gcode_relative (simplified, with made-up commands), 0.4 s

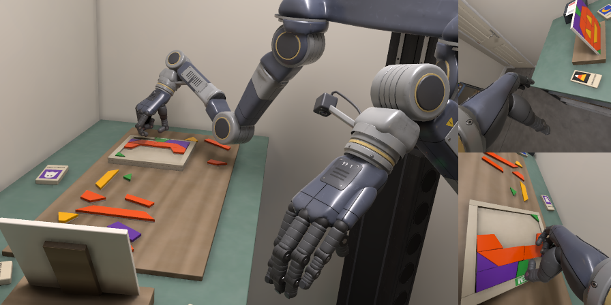R 257 -604 53, -1 2 -100, 99 15 -1, 23, tips 17 20 106, 17 73 108, 6 44 73, -10 41 62, -21 39 57. L 517 277 198, 0 0 -100, -100 0 0, 96, tips 15 12 123, 21 -106 124, 4 -106 125, -13 -107 122, -28 -104 102. Base. Camera 911 596 517, -58 -73 -35, -80 60 7

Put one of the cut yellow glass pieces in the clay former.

T1 G91 G1 X-53.2 Y3.8 Z0.8 A-0.1 B-0.2 C-29.2 S23.5
T1 M100 (index) 0.0 -0.1 -0.9
T1 M100 (ring) 0.1 -0.1 1.7
T1 M100 (little) -0.5 1.0 0.8
